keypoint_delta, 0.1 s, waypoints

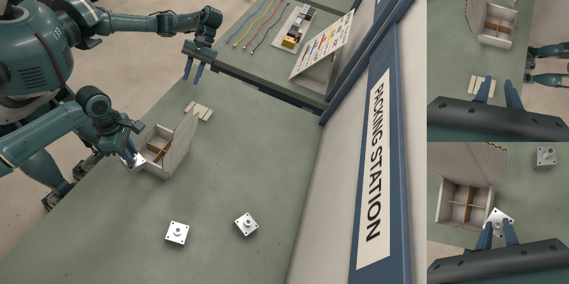R -133 639 446, 34 94 -1, -5 0 -100, 23. L 14 583 761, -21 87 -45, -91 0 42, 30. Base. Camera 747, 12 76 63, 99 -16 0

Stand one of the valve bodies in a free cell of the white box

R543500581492499500506499548 L499499499502502503502502502 B500501500
